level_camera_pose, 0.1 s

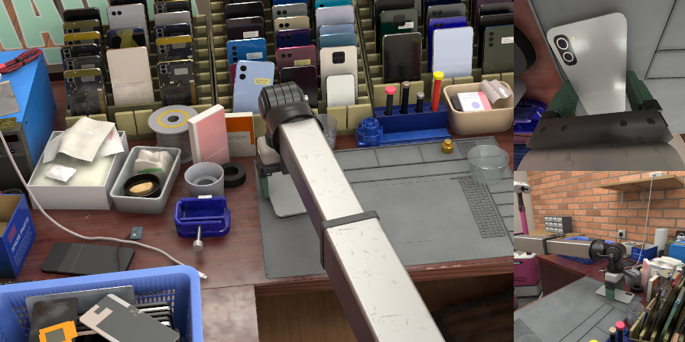R -11 1030 1304, 0 100 0, 98 0 21, 78. Camera 1052, -4 61 79, 100 7 0
R497757576500600500598500521078

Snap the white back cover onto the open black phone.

R497757576500600500598500521069
